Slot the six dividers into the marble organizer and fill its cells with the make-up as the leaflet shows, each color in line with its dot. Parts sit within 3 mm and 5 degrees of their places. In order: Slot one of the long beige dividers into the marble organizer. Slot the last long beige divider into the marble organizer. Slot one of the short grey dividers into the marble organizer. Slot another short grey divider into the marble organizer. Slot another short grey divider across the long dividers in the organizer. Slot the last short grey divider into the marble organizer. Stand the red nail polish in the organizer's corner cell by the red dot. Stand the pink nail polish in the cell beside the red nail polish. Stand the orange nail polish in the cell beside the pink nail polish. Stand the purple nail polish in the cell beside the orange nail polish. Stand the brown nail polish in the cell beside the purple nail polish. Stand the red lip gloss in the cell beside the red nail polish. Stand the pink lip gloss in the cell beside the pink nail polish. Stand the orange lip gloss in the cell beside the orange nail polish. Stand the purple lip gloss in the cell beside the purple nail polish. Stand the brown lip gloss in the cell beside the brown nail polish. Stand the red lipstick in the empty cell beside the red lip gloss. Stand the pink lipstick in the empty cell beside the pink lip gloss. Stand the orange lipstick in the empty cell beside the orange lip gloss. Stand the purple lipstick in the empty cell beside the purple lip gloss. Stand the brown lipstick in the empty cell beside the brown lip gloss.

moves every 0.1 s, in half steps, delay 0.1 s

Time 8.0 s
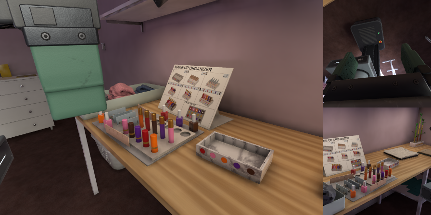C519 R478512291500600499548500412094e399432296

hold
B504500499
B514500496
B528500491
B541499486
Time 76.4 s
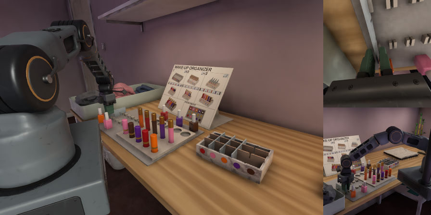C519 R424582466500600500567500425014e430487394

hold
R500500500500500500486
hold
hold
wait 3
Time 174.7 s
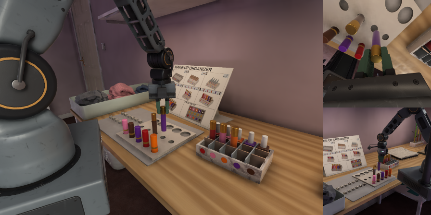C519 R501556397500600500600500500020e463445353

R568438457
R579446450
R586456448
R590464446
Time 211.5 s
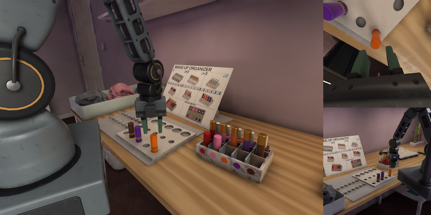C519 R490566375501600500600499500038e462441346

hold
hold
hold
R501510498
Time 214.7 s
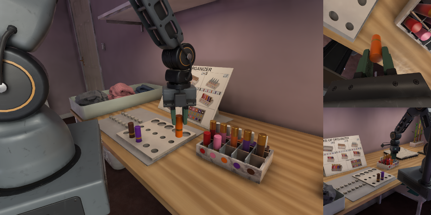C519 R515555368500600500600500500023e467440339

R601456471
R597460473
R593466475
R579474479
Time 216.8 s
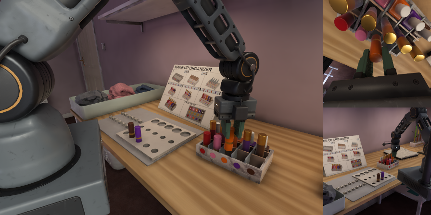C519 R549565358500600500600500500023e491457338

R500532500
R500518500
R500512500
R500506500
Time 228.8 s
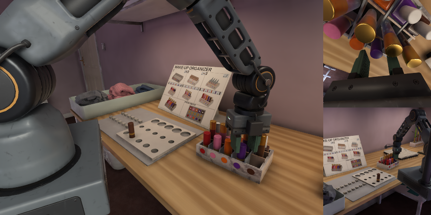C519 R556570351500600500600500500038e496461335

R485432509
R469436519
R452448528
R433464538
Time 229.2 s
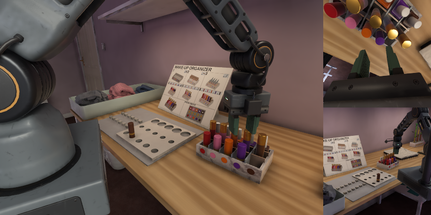C519 R553556353501600500600499500038e488453335

R418474547
R409488552
R406498553
R406506553
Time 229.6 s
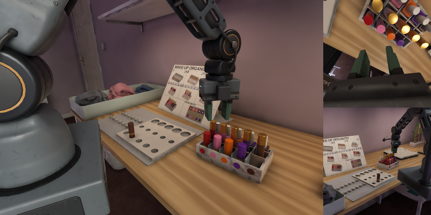C519 R536551363501600500600499500038e477445337

R406508553
R406510553
R408512554
R408514554
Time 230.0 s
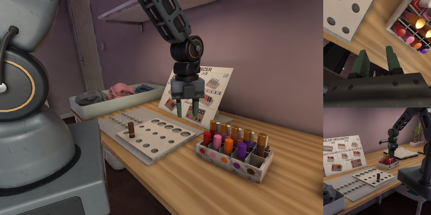C519 R517552374501600500600499500038e467441340

R408514554
R406514553
R406514553
R406514553
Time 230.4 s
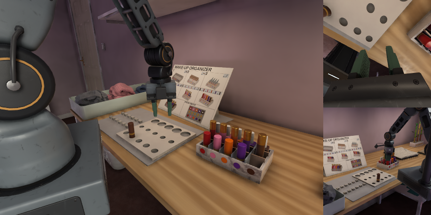C519 R497555386501600500600499500038e459439345

R409518552
R413522550
R421526547
R436526538
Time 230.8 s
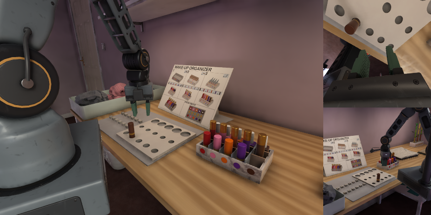C519 R477558396501600500600499500038e453440351

R450528529
R468528520
R483528512
R493520505
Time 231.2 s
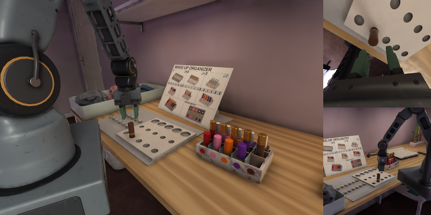C519 R466564403501600500600499500038e450443358

R497514500
hold
R500502500
hold
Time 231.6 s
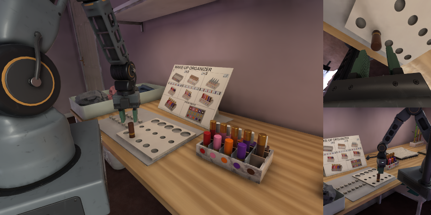C519 R465567403501600500600499500038e450445361

hold
R500510500
R500522500
R500532500
R500534500
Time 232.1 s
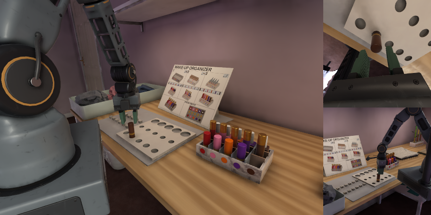C519 R465570403500600500600500500038e451446363

R501528498
R501518498
R500508500
hold
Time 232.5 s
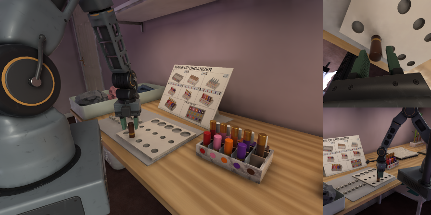C519 R465575403500600500600500500038e452449367

hold
hold
R500500500500500500462
hold
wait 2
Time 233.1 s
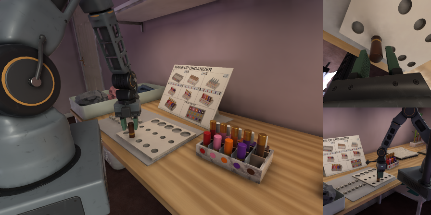C519 R465576403500600500600500500031e452450367

hold
hold
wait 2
R500490500
R501480498
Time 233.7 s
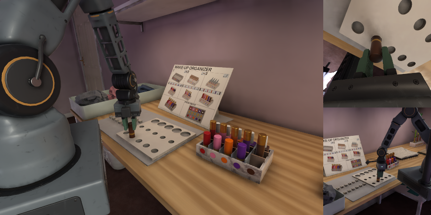C519 R465576403500600500600500500023e452450367

R505470497
R512462492
R527462483
R545464472
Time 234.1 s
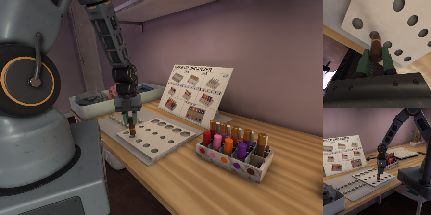C519 R467569402500600500600500500023e452446362

R567464462
R579464453
R586466448
R588468448
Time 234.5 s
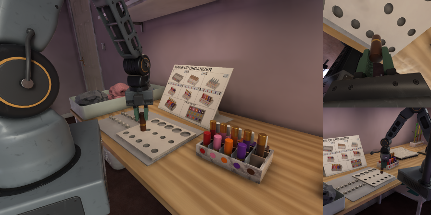C519 R482561394500600501600500500023e455442353

R590470446
R590472446
R592472446
R592472446
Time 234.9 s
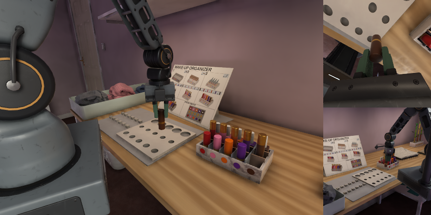C519 R500555382500600500600500500023e461440345

R592472446
R591474445
R590474446
R592474446
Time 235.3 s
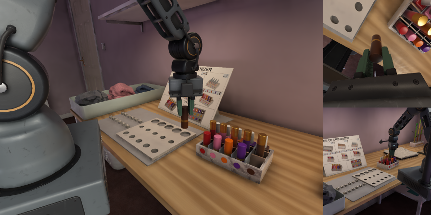C519 R520549371500600500600500500023e466440339

R592474446
R592474446
R592476446
R591478448
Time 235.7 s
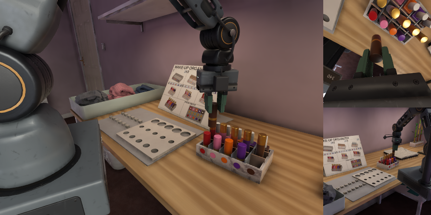C519 R539544359500600500600500500023e474443335

R587484450
R579490453
R564498462
R550504471
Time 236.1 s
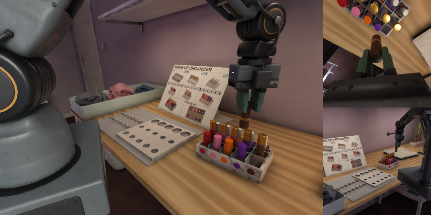C519 R555541350500600500600500500023e483448331

R534512481
R520518488
R509518495
R503512500
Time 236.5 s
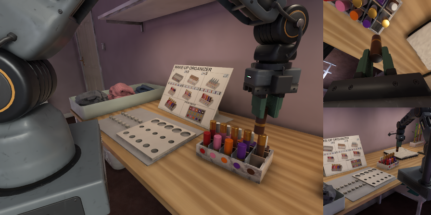C519 R563544345500600500600500500023e489453330

R500506500
hold
hold
hold
R500512500
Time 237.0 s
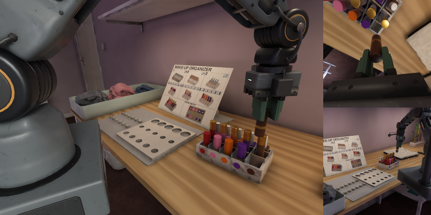C519 R563545345500600500600500500023e490453330

R500526500
R500546500
R500560500
R500572500
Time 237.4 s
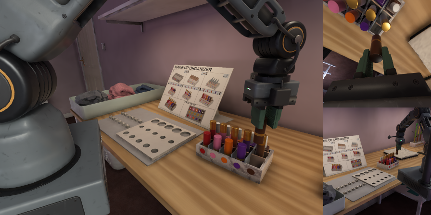C519 R563552345500600500600500500023e492455330

R500576500
R498572499
R498564499
R500548500
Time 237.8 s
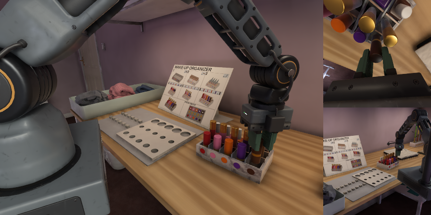C519 R563567344500600500600500500023e497462332

R500532500
R500518500
R500512500
hold
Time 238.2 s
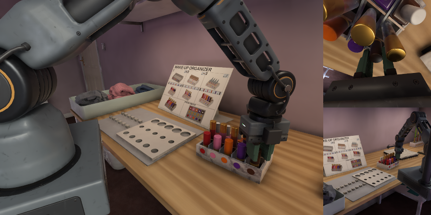C519 R563574344500600500600500500023e500466332

R500502500
hold
hold
R500502500499500502515
hold
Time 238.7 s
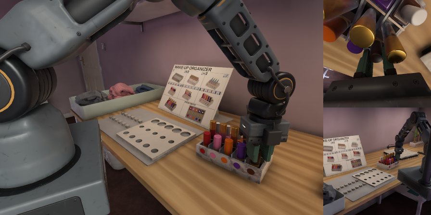C519 R563574344500600500600500500023e500467332

R500502500500500500500
hold
hold
hold
